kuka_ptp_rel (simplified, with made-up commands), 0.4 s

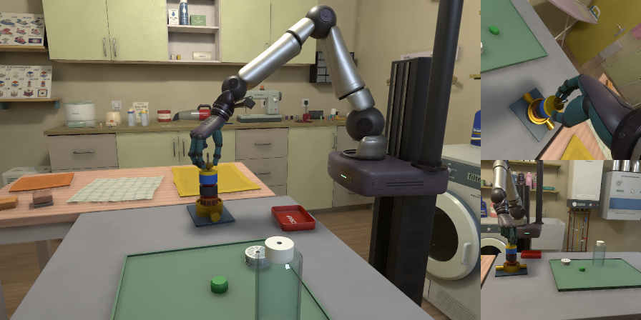R joints 29 26 34 105 16 23 -49, 558 67 982, -1 0 -100, 83 56 -1, 30, tips 16 24 124, 24 69 125, 7 70 126, -10 43 56, -22 41 51. Torso joints 664. Base. Camera 549 941 1187, -9 -97 -22, -100 10 0

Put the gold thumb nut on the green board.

PTP_REL {A1 -32.15, A2 -4.36, A3 -31.19, A4 3.30, A5 -19.50, A6 -5.70, A7 47.44}
GRIP(35.9)
SET_thumb({thumb_x -1.2, thumb_y 1.5, thumb_z -0.2})
SET_index({index_x -1.1, index_y 0.1, index_z -0.2})
SET_middle({middle_x 0.0, middle_y -1.0, middle_z -0.2})
SET_ring({ring_x 0.1, ring_y -2.1, ring_z 5.8})
SET_little({little_x -0.7, little_y -0.6, little_z 4.9})
